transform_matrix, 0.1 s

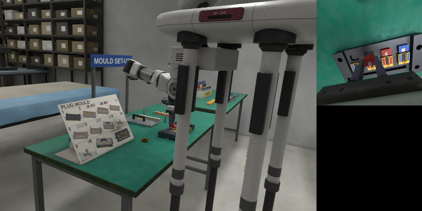R 551 -361 79, 0 1 -100, 21 -98 -1, 29. Base. Camera -334 827 523, 63 -74 -22, -75 -66 6
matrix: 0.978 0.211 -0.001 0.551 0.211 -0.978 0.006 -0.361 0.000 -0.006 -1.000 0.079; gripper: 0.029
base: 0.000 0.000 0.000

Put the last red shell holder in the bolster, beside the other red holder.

matrix: 0.978 0.210 -0.001 0.551 0.210 -0.978 0.006 -0.361 0.000 -0.006 -1.000 0.076; gripper: 0.001
